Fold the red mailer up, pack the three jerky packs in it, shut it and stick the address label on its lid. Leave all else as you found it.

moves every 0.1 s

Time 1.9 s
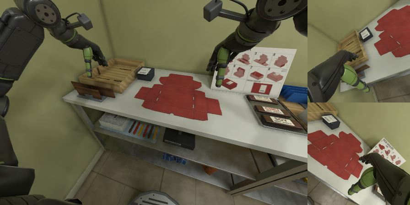C541 R554541336500600501518499598096t515488623i521606624m504606625r487607622l472604602e610522273 L438546360501600500483500402096t515512623i521394624m504394625r487393622l472396602e389544296

R501499499 L501499499
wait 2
R500500498e502497500 Le498497498
Re503495500 Le496495497
R501500499e504494500 Le496494496
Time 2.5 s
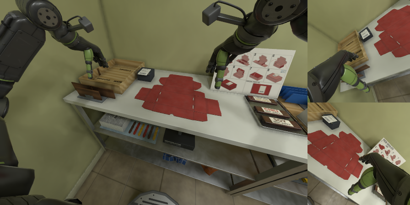C541 R553543336500600501518499598096t515488623i521606624m504606625r487607622l472604602e610523273 L438548360501600500483500402096t515512623i521394624m504394625r487393622l472396602e388545295

Re504494500 L500500498e495494496
Re504492500 Le495492495
Re504491500 Le495490495
Re504491500 Le495489494
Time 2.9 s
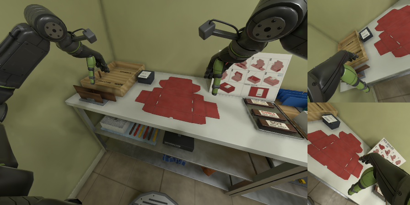C541 R554550336500600501518499598096t515488623i521606624m504606625r487607622l472604602e612526273 L438555360501600500483500402096t515512623i521394624m504394625r487393622l472396602e386548293

Re504491500 Le495489494
Re504491501 Le495489495
Re504490501 Le495487494
Re504489500 L501499499e495486494
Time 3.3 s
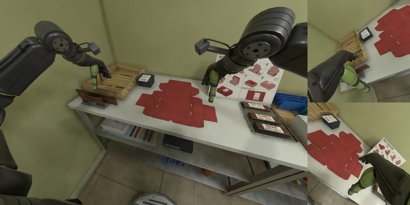C541 R554558336500600501518499598096t515488623i521606624m504606625r487607622l472604602e614529273 L438563360501600500483500401096t515512623i521394624m504394625r487393622l472396602e384551291

R501500498e504490500 Le496487495
Re504490500 Le496487495
Re503490501 Le496486495
Re503489501 Le496485495
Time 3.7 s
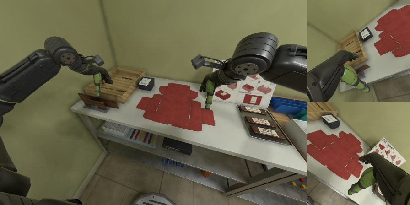C541 R554567336500600501518499598096t515488623i521606624m504606625r487607622l472604602e615533273 L438572360500600500483500401096t515512623i521394624m504394625r487393622l472396602e382553288

Re503488501 Le496484494
Re502488500 L501498498e497484495
R500499498e502490501 Le497487496
R501498498e501493501 Le498490497
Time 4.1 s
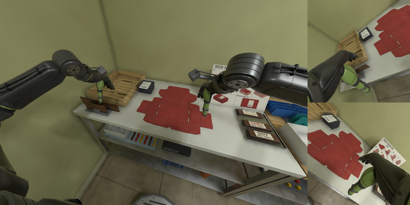C541 R554575335500600501518499598096t515488623i521606624m504606625r487607622l472604602e616537273 L438581360500600500483500401096t515512623i521394624m504394625r487393622l472396602e381556286

Re501495501 Le499492498
hold
hold
hold
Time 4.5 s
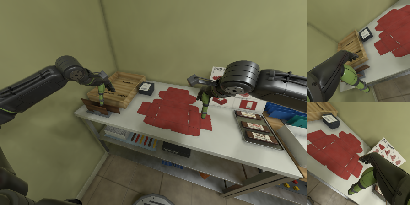C541 R554579335500600501518499598096t515488623i521606624m504606625r487607622l472604602e617539273 L438584360500600500483500401096t515512623i521394624m504394625r487393622l472396602e380557285

hold
hold
hold
B501501498
B507509488
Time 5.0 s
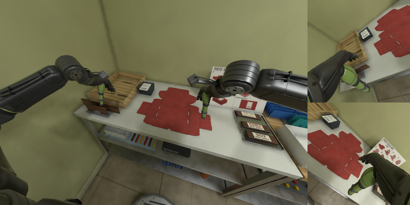C541 R554578335500600501518499598096t515488623i521606624m504606625r487607622l472604602e617539273 L438584360500600500483500401096t515512623i521394624m504394625r487393622l472396602e380557285

B515520472
B521528461
B521527462
B513518476
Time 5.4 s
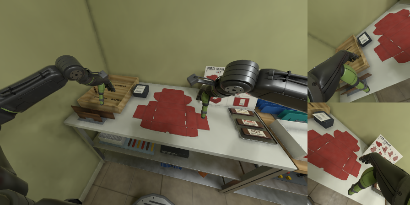C541 R554578336500600501518499598096t515488623i521606624m504606625r487607622l472604602e617539273 L438584360501600500483500401096t515512623i521394624m504394625r487393622l472396602e381557285

hold
hold
hold
hold
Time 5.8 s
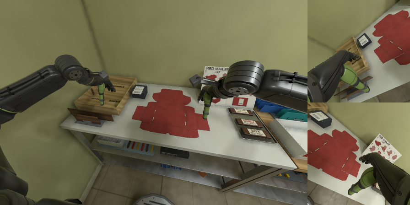C541 R555578334500600501518499598096t515488623i521606624m504606625r487607622l472604602e617539272 L439583359500600501483501402096t515512623i521394624m504394625r487393622l472396602e380556286

hold
hold
hold
hold
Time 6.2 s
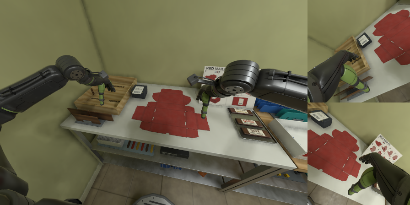C541 R554578335500600500518500598096t515488623i521606624m504606625r487607622l472604602e617539272 L438584360501600499483500401096t515512623i521394624m504394625r487393622l472396602e381557285

hold
hold
R514518512500498500500 L516514514498502501500t500489501i500511501m500512500r500512500l500509504
R527536526500496500500 L530530530495503501500
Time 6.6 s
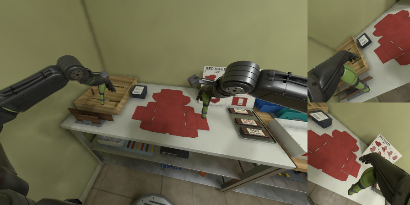C541 R554579336500600501517499599096t515488623i521606624m504606625r487607622l472604602e618541273 L439584361500600500483500402096t515512623i521395624m504394625r487394622l472396602e382557289

R535545532500496501500 L539537537494504502500t500487501i500513500m500512500r500511500l500507503
R535544531500496501500 L539535536495504502500t500488500i500511500m500512500r500512500l501508503
R534543529500495500500e504521497 L538534533496504502500t500488500i500512500m500512500r500512500l501519503
R533542527501495500500e502517498 L536533532496503501500t500488500i500512500m500512500r500512500l500519502
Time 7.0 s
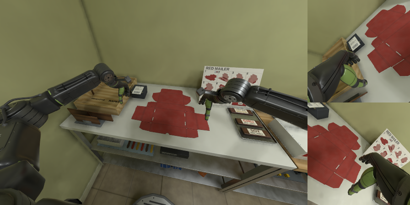C541 R569601351500600499510501600096t515488623i521606624m504606625r487607622l472604602e620552270 L456602378497599490476489403063t515492625i521415625m504414625r488414622l473413609e398564304

R533542528502496500500 L536533533496504501500t500489500i500512500m500512500r500512500l500514500
R533543529501496500500 L536535533496504502500t500490500i500512500m500512500r500512500l500505500
R531540528501496500500 L534532531496503502500t500491500i500505500m500505500r500505500l500503500
R529537525501496500500 L531530529496503501500t500498500i500504500m500505500r500505500l500502500
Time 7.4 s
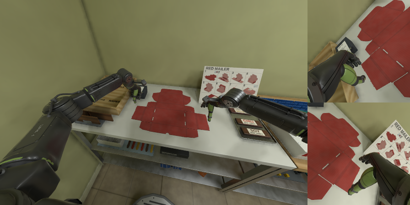C541 R582616362500600499504501600096t515488623i521606624m504606625r487607622l472604602e619560272 L469615391495598483472483406039t515481625i521428625m504427625r488426622l473426609e421568317

R520526517501497500500 L522521520498503501500t500497500i500502500
R509511507 L509508508t500497499i500503499m500502499
Lt501485497i500508499m500504499
Lt500495499i500503500m500502500
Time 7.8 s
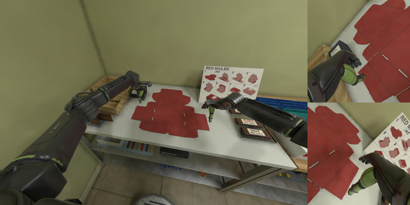C541 R588626368499600500500500600096t515488623i521606624m504606625r487607622l472604602e617563273 L477622398493598480469479407027t515474624i521433625m504431625r488430622l472428609e432570319

Lt501489498i500505499m500504500
Lt499506502i500496501m500498501
Rt501500500i500501500
Rt520512503i501507497m500504500r500501500
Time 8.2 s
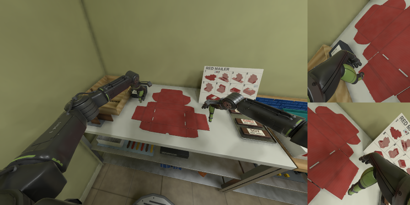C541 R589626368500600500500500600096t515488623i521606624m504606625r487607622l472604602e617563273 L477622398493598481469479407026t515472624i521432625m504431626r488430622l472428609e432570320

Rt550542495i502517492m500514497r499509497l499502499
Rt558571477i504531479m500534488r498516493l495508495
Rt533587458i504529478m500533485r496529483l491514489
Rt493577456m500527483l491514486
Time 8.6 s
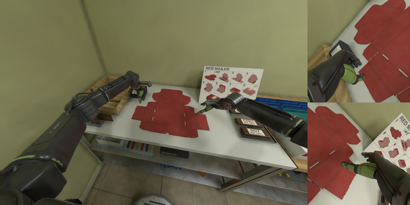C541 R589626368500600500501500600064t580556602i524632609m504638615r485625614l467612597e617563273 L477622398493598481469479407029t515475625i521431626m504430626r488430622l472428609e432570320

Rt478546473i502509491r497519485l494509490
Rt482518491m501508492l497504495
Rt492502502i502500500m501492506r499502498
Rt494493510i502490509m500442522r502468519l500491506
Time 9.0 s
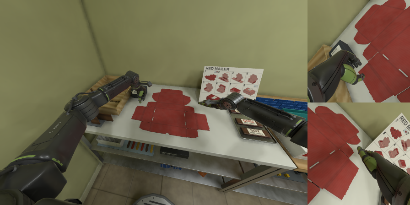C541 R589626368500600500501500600027t559601577i526638603m505650606r482643600l462619590e617563273 L477622398493598481469479407029t515475625i521431626m504430626r488430622l472428609e432570320

Rt489485515i502479515m500398498r505416512l506452514
Rt480481514i502481512m501407454r507400469l515423489
Rt481485510i501483509m507451442r506433442l515434458
Rt486493503i500490504m502490466r503478453l514471453
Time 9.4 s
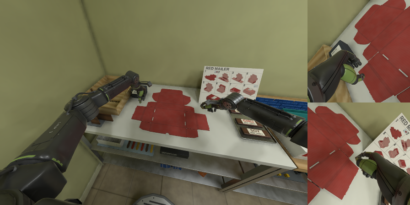C541 R589626368500600500501500600000t538583594i529616619m507540578r490537581l475540583e617563273 L477622398493598481469479407029t515475625i521431626m504430626r488430622l472428609e432570320

Rt494497500m499500488
Rt498497501m499501494l500501491
Rt500497500r500501495l500501496
Rl500501497 Le505505500
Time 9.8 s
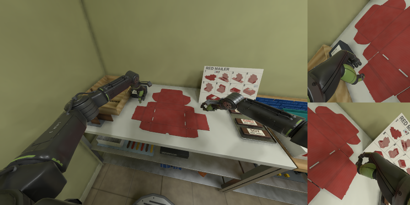C541 R589626368500600500500500600000t533579595i528609621m505541564r490537562l478537556e617563273 L477622398493598481469479407029t515475625i521431626m504430626r488430622l472428609e432570320

Le507512499
L500499498e509516498
Le511516498
Le512515497
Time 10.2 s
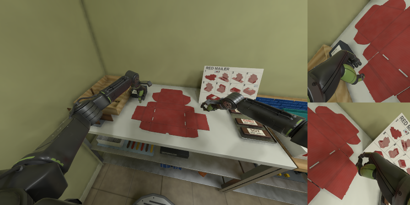C541 R589626368500600500500500600000t533578594i528609621m505541564r490537559l478537554e617563273 L477622398493598481469479407029t515475625i521431626m504430626r488430622l472428609e434576319

Le513514497
Le514514497
L499499499e515512498
Le516511497
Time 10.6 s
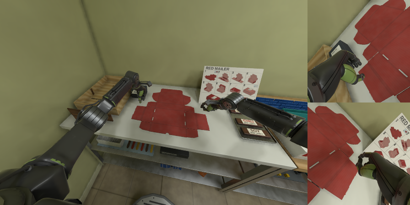C541 R589626368500600500501500600000t533578594i528609621m505541564r490537559l478537554e617563273 L477622398493598481469479407029t515475625i521431626m504430626r488430622l472428609e439582317

L499499499500499500500e516510497
Le517509497
Le518508497
Le519506497
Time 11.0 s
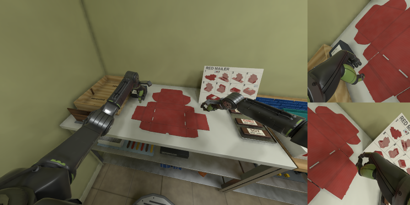C541 R589626368500600500500500600000t533578594i528609621m505541564r490537559l478537554e617563273 L477622398494598480470479407029t515475625i521431626m504430626r488430622l472428609e445587316

L499499498e519505497
Le519504497
R501507505 L500507505
R503519514 L502519515
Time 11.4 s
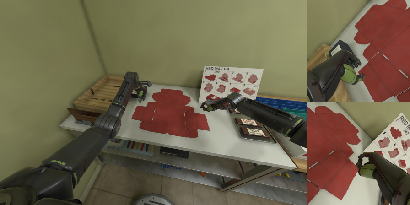C541 R589627369500600500500500600000t533578594i528609621m505541564r490537559l478537554e616564274 L477623399494598480469479407029t515475625i521431626m504430626r488430622l472428609e452589315

R503525518 L502525519
R502522513e485510514 L502522514
R501517507 L501517507
R500514503 L500514501
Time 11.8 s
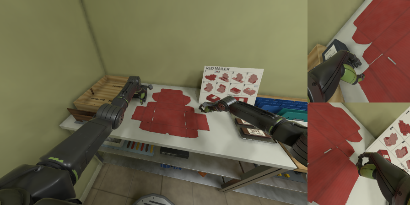C541 R590637375499600500500500600000t533578594i528609621m505541564r490537559l478537554e610568279 L478634405493598480470479407029t515475625i521431626m504430626r488430622l473429609e457577318

R499514501 L499514497
R499514501 L499518495
R499512500 L498519495l500496500
R497506493 L497506494l500499500
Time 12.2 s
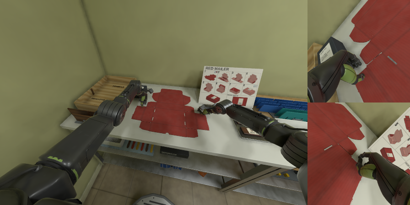C541 R590643376499600500500500600000t533578594i528610621m505541564r490537559l478537554e608572281 L478640406493598481470480407028t515475625i521433625m504431626r488430622l472428609e459574319

R497503484 L495501486i500498500
R496501479 L494501478i500497500
R496500476i501497502 L494501474e492541482
R495501472 L493501471e493537480
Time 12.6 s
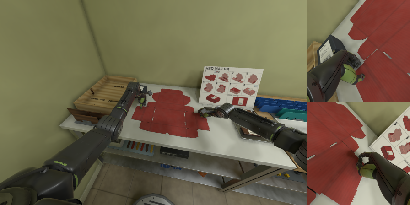C541 R589643369500600501500499600000t533578594i529613620m505541564r490537559l478537554e614571275 L477639399493598482469481407030t515475625i521430625m504430626r488430622l472428609e454593313

R494501469i500495502 L493501469e489533480
R494501467 L492501467e481528481
R494501466i500493502 L492501466e474523482
R493501464i500494502 L492501465i500501500e474520482
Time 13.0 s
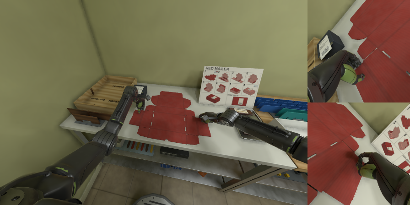C541 R587643357500600502500498600000t533578594i529612621m505541564r490537559l478537554e621570267 L474639387493598482469481407030t515475625i521429625m504430626r488430622l472428609e446606304

R493501463i500494502 L493501464e479519480
R493501463 L493501463
R493501462 L493501462i500502500
R492502461i499495502e510498479 L492500461
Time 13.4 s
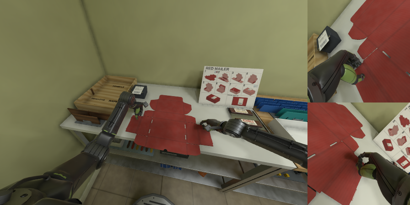C541 R584643342500600502500498600000t533578594i529610621m505541564r490537559l478537554e626570257 L472640372493598482469481407030t515475625i521430625m504430626r488430622l472428609e438615294

R492502461e509496480 L492500462
R493501466 L493500467
R495501474i499494502 L495500475
R497502485 L497500486i501500500
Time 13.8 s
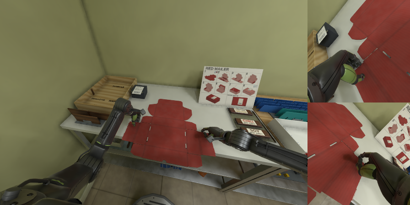C541 R582643330500600502500498600000t533578594i529610621m505541564r490537559l478537554e630569249 L469640359493598481469480407029t515475625i521431625m504430626r488430622l472428609e433621286

Ri500494502
hold
L500500499
R500499498 L500497499t500506500i500493501m500494500r500494500l500494500
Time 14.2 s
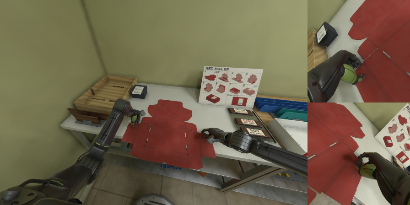C541 R582643329499600502500498600000t533578594i528610621m505541564r490537559l478537554e630569248 L469640358493598481469479407029t515475625i522432625m504430626r488430622l472428609e433621285

R500487502 L501485502t500518500i500479500m500486500r500486500l500483500
R496477503499498500500i500495502 L501474506499499498500i499479499m500483499r500486500
R481479494500492500500i500501500 L499475507496499492500i499489499m500489499r500489500
R464488481500485500500i500504499 L496482506491498486500i500499500m500495500
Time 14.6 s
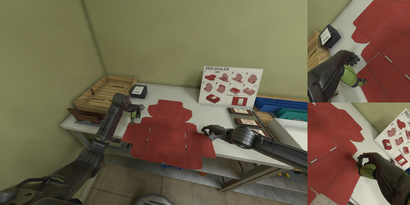C541 R578637328499600501495499600000t533578594i529605623m505541564r490537559l478537554e630567248 L470632360498597478469478407065t515492625i521411625m504414625r488415622l472411609e434618290

R451492472501480500500i500504498 L495486505488498481500
R444494468502477500500i500503499e497501509 L495488506487498477500
R443495468501476500500 L495489506485498475500i500501500
R446497472501477501500 L495490506484498473500e492488512
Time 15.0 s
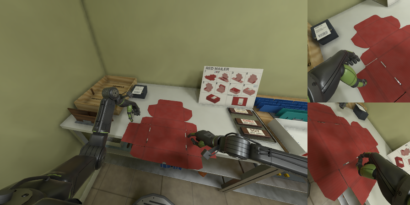C541 R556634316499600503463497593000t533578594i529610622m505541564r490537559l478537554e629568252 L469626362530586459463471412066t515493625i521413625m504413626r488413622l472411609e436614295

R452503477501480501500 L495491506483498472500e484486511
R458508482501483501500 L494493505483497473500e490488510
R461512485501484501500 L495494505483496475500
R467515488501486501500 L497495505482496477500
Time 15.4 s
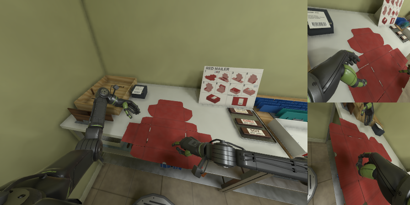C541 R537637307497600504439495579000t533578594i529610622m505541564r490537559l478537554e624573261 L469622364561554443453466418065t515493625i521413625m504413626r488413622l472411609e433609300

R481515493500492501500 L498495505482496481500
R495514497500497501500 L499496504483495486500
R500514498 L500500505482492494500
R501513498 L502503506480490500500
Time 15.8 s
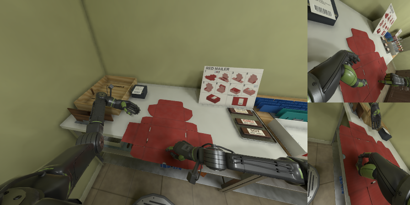C541 R532644306496600504433494574000t533578594i529611621m505541564r490537559l478537554e621578263 L469620366575522438452455425065t515493625i521413625m504413626r488413622l472411609e433605304

R501509499 L502504507478489504500
Ri501499500 L502506508477489505500
L502506508477488506500
Ri500498500 L503506508477487506500
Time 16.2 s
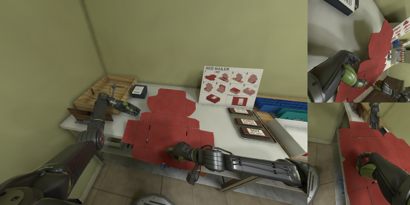C541 R532646306495600504433494574000t533578594i529611621m505541564r490537559l478537554e621579263 L470622371584507447467429438065t515493625i521413625m504413626r488413622l472411609e434602306

L504507508476487507500
L503506507478488507500
Ri500497501 L502503504486493504500
hold
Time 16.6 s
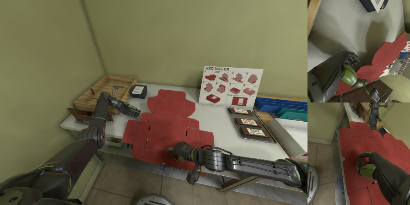C541 R532646306495600504433494574000t533578594i529611620m505541564r490537559l478537554e621579263 L471624375592500460482411459065t515493625i521413625m504413626r488413622l472411609e435601307

hold
Ri500497502
R501501498i500496502
hold
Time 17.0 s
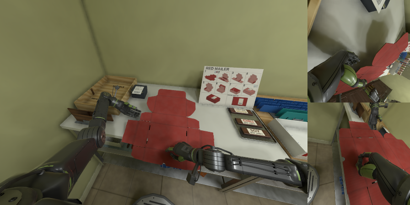C541 R532646306495600504433494574000t533578594i529611621m505541564r490537559l478537554e621579263 L471624375592500460482410459065t515493625i521413625m504413626r488413622l472411609e435600308

L500498498
hold
L500498498
hold
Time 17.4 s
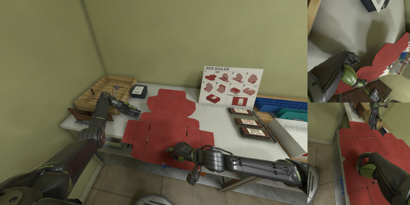C541 R532646306495600504433494574000t533578594i529610621m505541564r490537559l478537554e621579263 L471624374592500460482410459065t515493625i521413625m504413626r488413622l472411609e435601307

Ri499496501
L502500499500499501500
L510502500498498501500
Ri499496502 L519504500497497500500
L525503498
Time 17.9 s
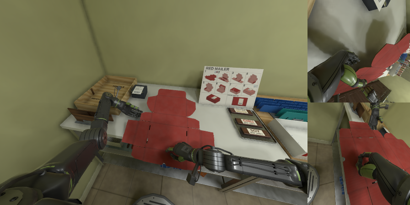C541 R532646306495600504433494574000t533578594i529610621m505541564r490537559l478537554e621579263 L476626375593499463484409461065t515493625i521413625m504413626r488413622l472411609e438602307

L528501495499499499500e511508495
L531499494499500499500e507507495
L531499493499501498500e505506496
L532499492499501497500e504506496
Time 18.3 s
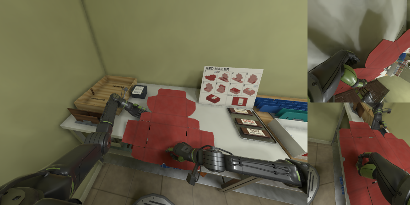C541 R532646306495600504433494574000t533578594i529610622m505541564r490537559l478537554e621579263 L489626373593497462482409462065t515493625i521413625m504413626r488413622l472411609e441606304

R499499502500502500500i499497501 L530499492499501498500e504504497
R494494513504507502500 L518499495500501499500e502501499
R491490523507512504500i498499500
R493492524507513505500
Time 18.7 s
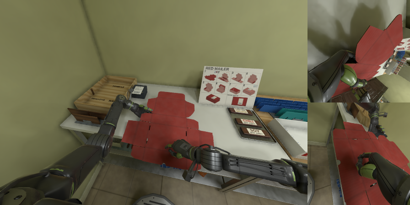C541 R530644310493599509438489578000t533578594i529606623m505541564r490537559l478537554e619582264 L497626371592495461480409463065t515493625i521413625m504413626r488413622l472411609e442607303

R497496521506511504500i499502499
R500498517506509503500i501503499
R500498515507509503500
R500501514507509503500
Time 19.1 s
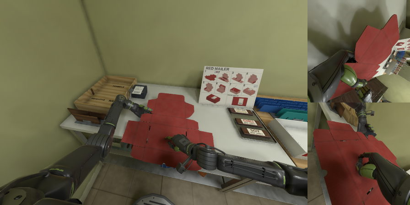C541 R528643320489597521454476586000t533578594i528609622m505541564r490537559l478537554e617588262 L497626371592495461480409463066t515493625i521413625m504413626r488413622l472411609e442607303

R499504513506509503500e492515498
R498506511506509503500e491516498
R499507510506509502500e491517497 Li499502500
R500509505504506501500e493513497
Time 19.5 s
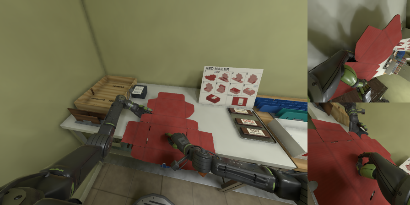C541 R528645326487594531466466588000t533578594i530610621m505541564r490537559l478537554e613595261 L497626371592495461480409463066t515493625i521411625m504413626r488413622l472411609e442607303

R501511502
R501512502 Lm500501500
R501513502i498499501 Li500505501
R502511501i498498501
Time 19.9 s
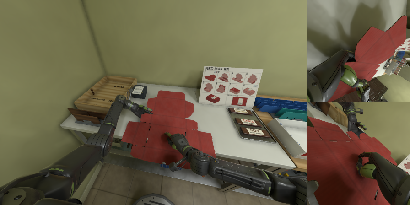C541 R527647327486593535468463587000t533578594i530613620m505541564r490537559l478537554e612598260 L497627372592496462480409463068t515493625i521410625m504411626r487412622l472411609e442607304

Ri498496502 Li500507500m500503499
Ri497494502 Lm500504500
Li500507500m500504500
Ri497494503 Li500507500m500504500
